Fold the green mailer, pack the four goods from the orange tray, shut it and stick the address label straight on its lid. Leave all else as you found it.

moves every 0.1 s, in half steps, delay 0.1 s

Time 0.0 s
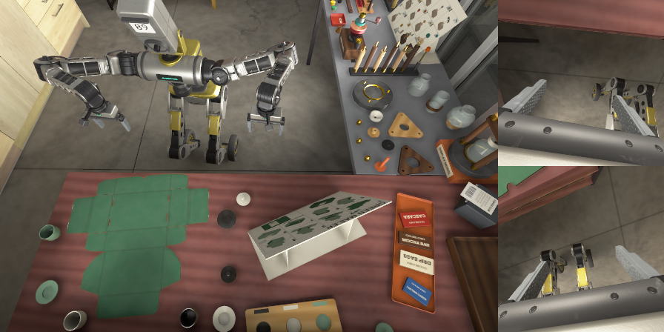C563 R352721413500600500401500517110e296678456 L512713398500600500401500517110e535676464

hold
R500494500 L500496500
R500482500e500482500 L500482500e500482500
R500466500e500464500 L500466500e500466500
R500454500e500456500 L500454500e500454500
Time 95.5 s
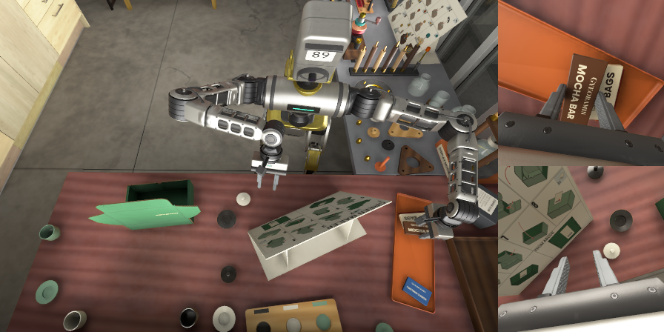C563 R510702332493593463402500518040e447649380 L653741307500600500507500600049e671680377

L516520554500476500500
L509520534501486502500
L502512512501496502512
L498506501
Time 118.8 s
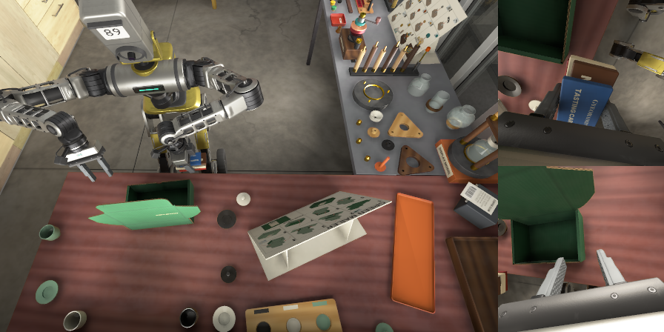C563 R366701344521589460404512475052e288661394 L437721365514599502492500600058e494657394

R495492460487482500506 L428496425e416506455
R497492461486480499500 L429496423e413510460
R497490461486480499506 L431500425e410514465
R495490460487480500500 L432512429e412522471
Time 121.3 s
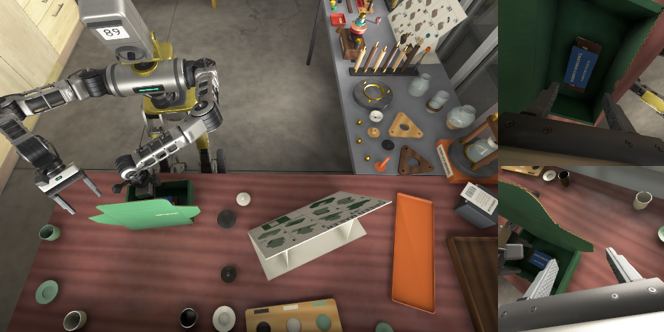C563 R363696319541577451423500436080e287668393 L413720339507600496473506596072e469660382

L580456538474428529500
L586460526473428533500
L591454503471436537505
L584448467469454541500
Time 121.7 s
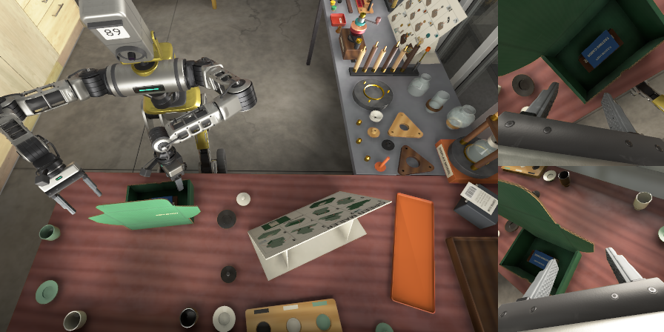C563 R363696319541577451423500436080e287668393 L432710344490596474427511568075e498655398

L577442437465470542505
L573442419465478542500e563532557
L565446421468484537500e545528546
L542466450479492522500
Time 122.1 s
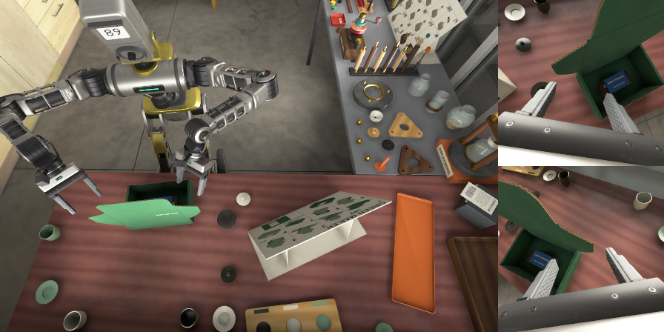C563 R363696319541577451423500436080e287668393 L447697329470579447414501551080e512662410

L514488483
hold
hold
L500500500
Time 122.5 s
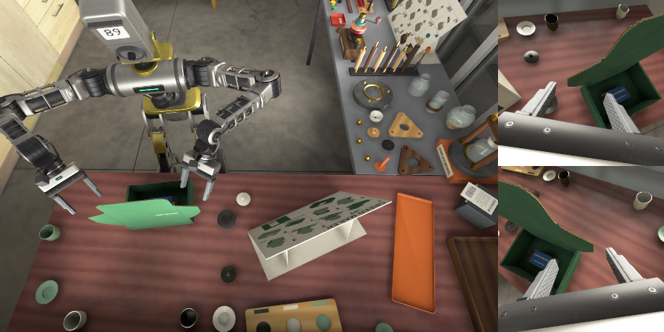C563 R363696319541577451423500436080e287668393 L449696326468577445414500550080e513663411

hold
R508514488 L494514487
R522538464503500500500 L484538461503498500500
R533560449503500500495 L476560445503498500495
R536568450 L472570443
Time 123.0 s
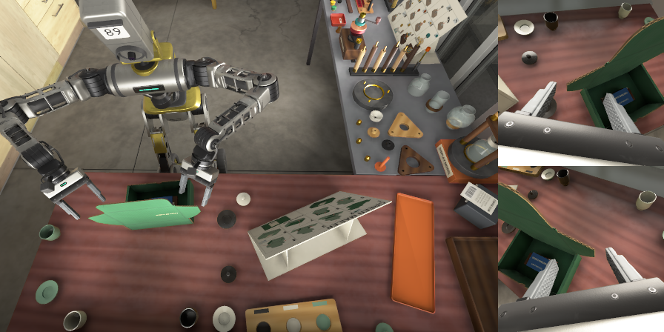C563 R367703312541577452423501436075e292669388 L446703319468577445413499550075e509665405

R527552467500500500500 L478554461500500500500
R514524486 L489524483
R503504497
hold
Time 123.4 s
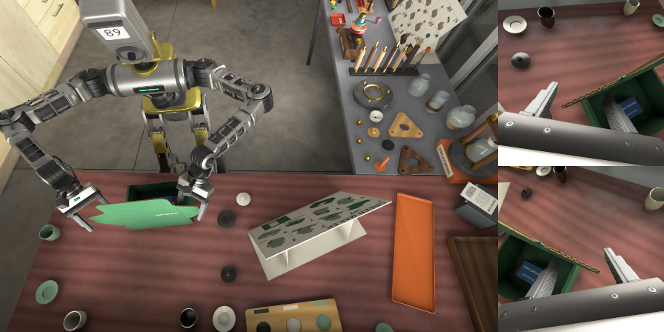C563 R371710308541577452423501436075e296672384 L443710314468577445413499550075e506668400

R498500501500500500475 L500500500500500500475
L501500502
hold
hold
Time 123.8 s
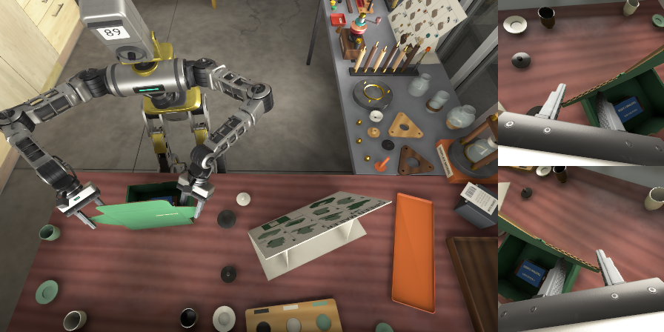C563 R371710308541577452423501436050e296672384 L443710314468577446413499550050e506668401

R496500511500500500473e492490509 L500500510500500500473
R490500529e481492518 L503500529e515492519
R497502541500500500476 L496502542500500500476e516488523
R512500547500504500500 L480500545500498500500
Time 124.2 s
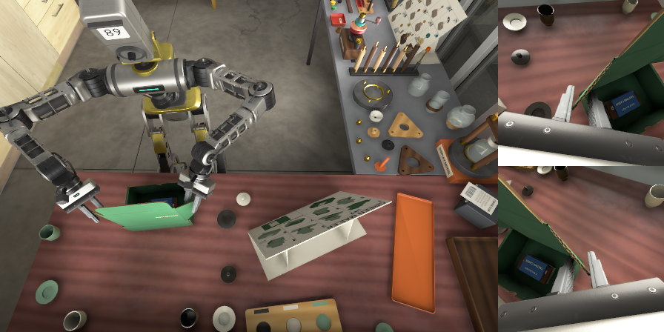C563 R372710314543577453425501434003e293671387 L441710320466577446415499552003e508666403

R500502531 L494504531502490499500
R501500517 L496500517
R499500506
hold
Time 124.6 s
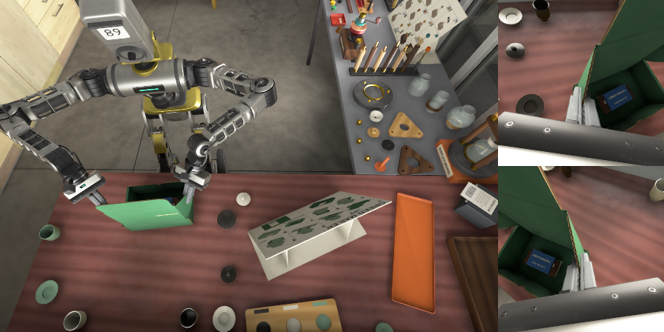C563 R372710319540577451422501437002e292670388 L440710324469577445413499548002e509665405

hold
R508500506501526502508 L493500504502474499508
R516500510503552503500 L484502508503450497500
R519502513503560503500 L479502509503442497500
R520504512501558502508 L479504509502440499508
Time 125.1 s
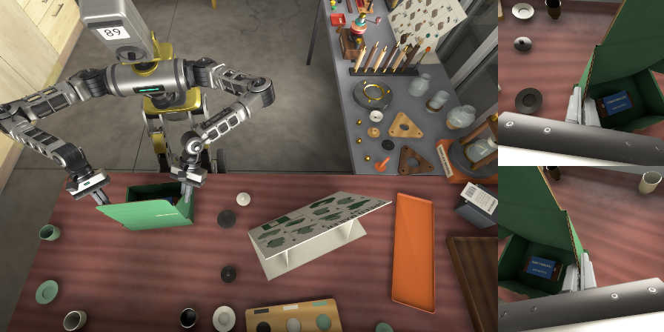C563 R374710320526578443409500458003e297666384 L438710325483578439403500526002e503661400

R520506515500558500500 L478508511500440500500
R518514519496556498500 L479514515497444503500e437478461
R509538539479536494500 L484538537480464504500
R498564558461514490500e495524494 L491564559462486500500
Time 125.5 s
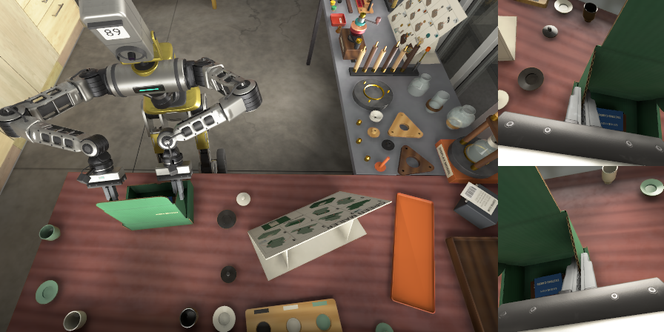C563 R378711324502574433400501498003e308664378 L433711328510574434401499485003e492657393

R492584556454500491508e501530492 L497586557455500498508
R492590540455494496500e520538481 L501592543456506497500
R495566525472496497500e519534482 L500566526470504498500
R499530511490498498500e506518492 L500532510
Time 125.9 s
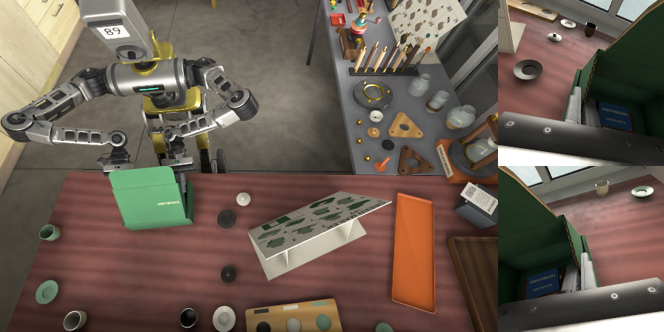C563 R377726335506546412400505496003e310671375 L432726339509547412401495487003e490668388

R500510503 L501510504501500502500
L501506502
hold
R498504501503500500517
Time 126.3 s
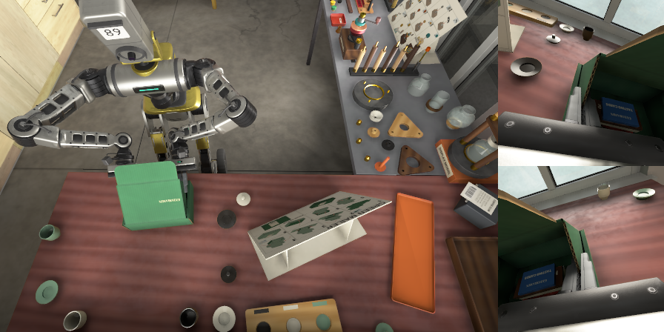C563 R377728335506544410400505496003e310671375 L432728340509544411401495487003e490669387

hold
hold
hold
R500500500502500499500
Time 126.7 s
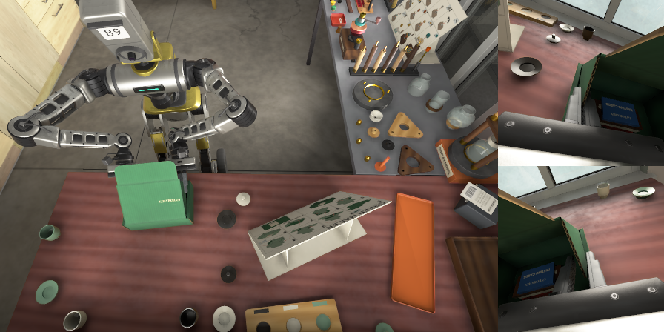C563 R377728335506545411400505496020e310671375 L432728340509544411401495487003e490669387

R498496523510498502500
R492492553522496508500
R489490569529494510500
R486490568530494509508
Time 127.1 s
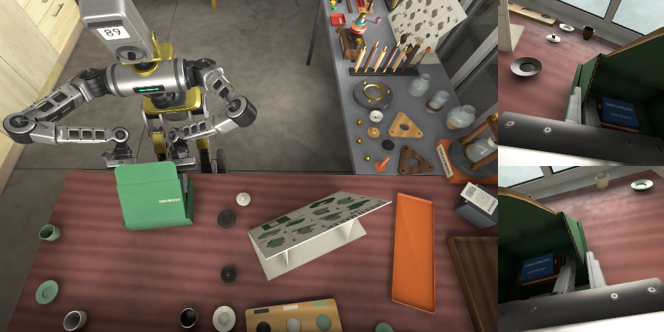C563 R376727345506557418400502493020e307667377 L432728340509544411401495487003e490669387

R462490539530490502500e435468553
R433490503529484492500e379480602
R422490484531482485517e367508625
R444486463539486481500e415520593
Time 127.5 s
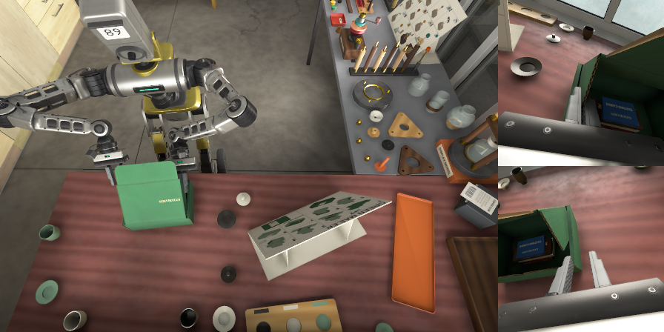C563 R364725348517573434402508484045e286664396 L432728340509545411401495487003e490669387

R469482443546490480500e466516541
R482480434550490482519e497516497
R492482437553492483500
R501484438551492484500
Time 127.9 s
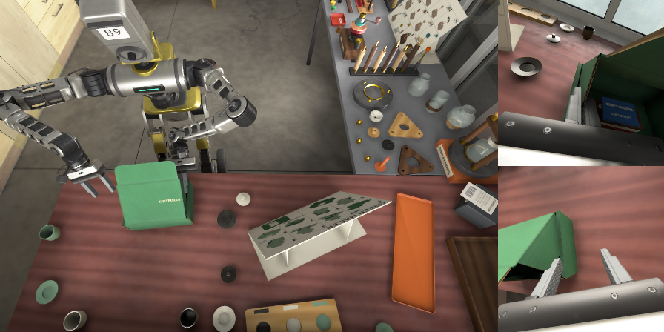C563 R358721337530587461405526484064e282667400 L432728340509545411401495487003e490669387

R505482437549494483518
R510484443545496486500
R515486452540496488500
R517490458534496491500
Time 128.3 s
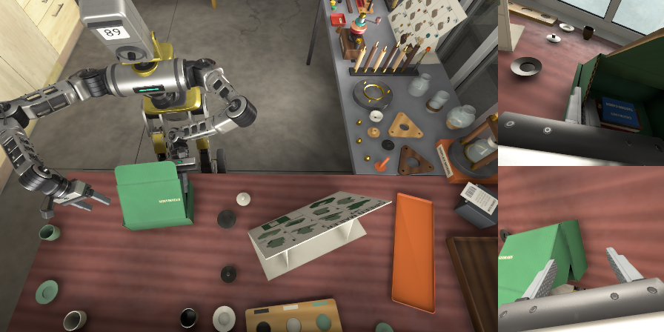C563 R361717323543590499410542493082e297667384 L432728340509545411401495487003e490669387

R517490458532498492500
R532492466531498493506
R574500489521498504500
R607516511512498511500
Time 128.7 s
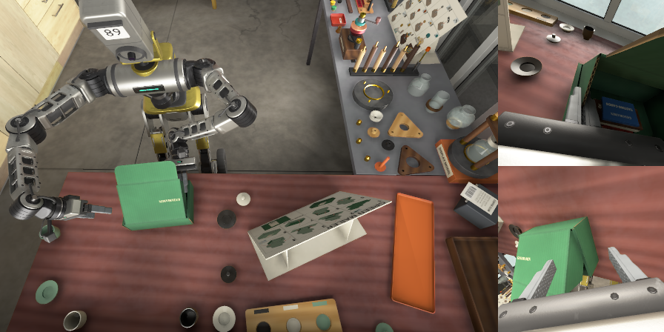C563 R370716317545587519411546500088e316670373 L432728340509545411401495487003e490669387

R603546522506500511500e559506480
R575568522502500506500e535514486
R539566512
R511548504500502500503
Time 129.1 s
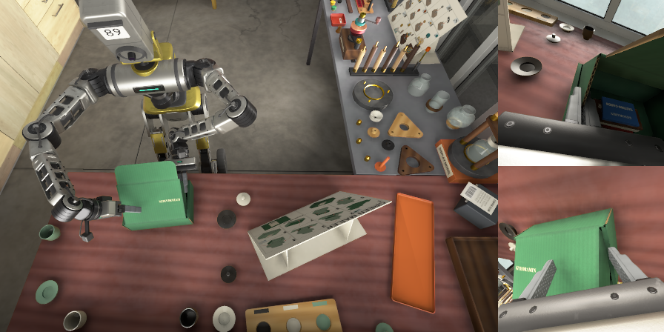C563 R387727321541589522409541501087e325673369 L432728340509545411401495487003e490669387

R499528498500502500503
hold
hold
R497528500
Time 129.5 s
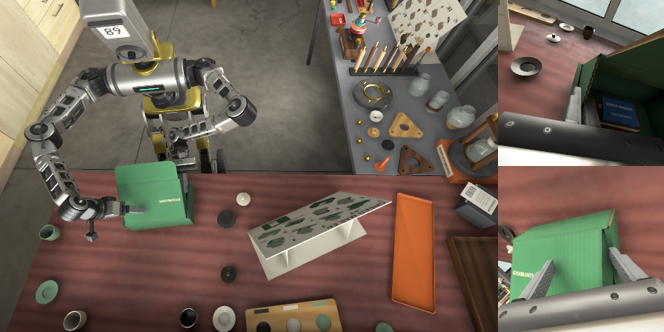C563 R387727321540589521409541501089e326673369 L432728340509545411401495487003e490669387

hold
hold
L500504500501500502517
hold
hold
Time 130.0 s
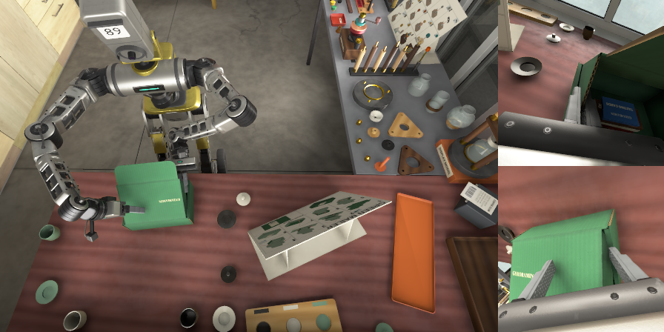C563 R387727321540589521408540501089e326673369 L432728340509545411401494487020e490669387

hold
L498498504504500499500
L497494531516502497500
L496492555526506497500
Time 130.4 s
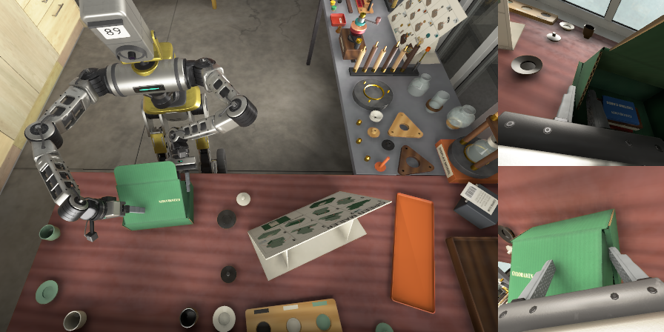C563 R387727321540589521408540501090e326673369 L432728341509546412401495487020e490669388

L495492566530508496500e512466518
L489490571537506498510e508472516
L472484582552502501500e506492508
R497528500502498499500 L455478594568500504510e495512494
